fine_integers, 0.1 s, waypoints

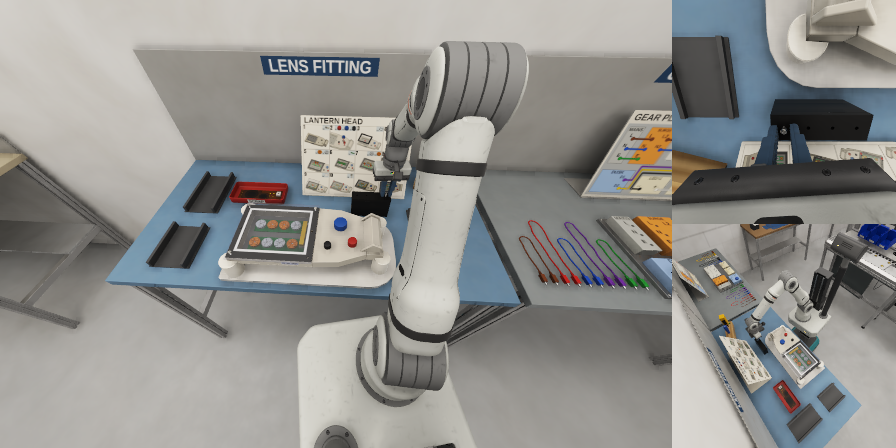R 557 -121 92, 1 0 -100, 11 99 0, 16. Base. Head -8 51. Camera -1 139 641, 62 -9 -78, -14 -99 0
55661,-12075,9214,1667,31254,-20,1592,0,0,0,-1411,8896

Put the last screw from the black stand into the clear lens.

55661,-12075,9230,1669,31254,-19,0,52,9,-1,-1296,8868
